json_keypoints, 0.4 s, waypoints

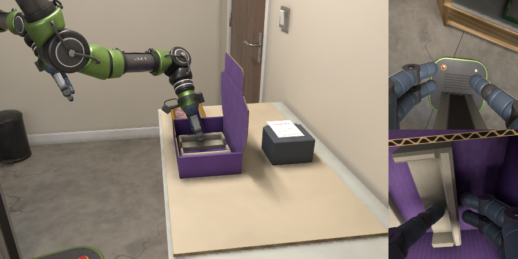R 568 -176 907, 26 -7 -96, 26 97 0, 18, tips 0 -19 146, 12 17 146, -12 17 146. L 210 64 1020, 32 3 -95, 2 -100 -3, 36, tips 0 27 146, 12 -26 146, -12 -26 146. Base. Camera 180 -1100 1389, 34 84 -42, 93 -38 -2
{"right": {"points": [537.0, -167.4, 1022.9, 563.5, -194.5, 907.5, 573.3, -157.4, 907.4], "thumb": [0.0, -18.6, 145.7], "index": [11.5, 16.8, 146.1], "middle": [-11.5, 16.9, 146.3]}, "left": {"points": [171.5, 59.8, 1133.8, 210.1, 35.6, 1019.4, 209.2, 91.6, 1020.9], "thumb": [0.0, 27.5, 145.8], "index": [11.5, -25.9, 146.5], "middle": [-11.5, -25.6, 146.3]}, "base": [0.0, 0.0, 0.000]}

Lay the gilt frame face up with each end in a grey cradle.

{"right": {"points": [536.5, -169.3, 1066.3, 557.9, -217.4, 950.8, 577.4, -137.1, 950.5], "thumb": [0.0, -43.1, 145.7], "index": [11.5, 42.4, 146.5], "middle": [-11.5, 42.5, 146.8]}, "left": {"thumb": [0.0, 27.6, 145.7], "index": [11.5, -26.0, 146.4], "middle": [-11.5, -25.7, 146.2]}, "base": [-0.2, 0.0, 0.000]}
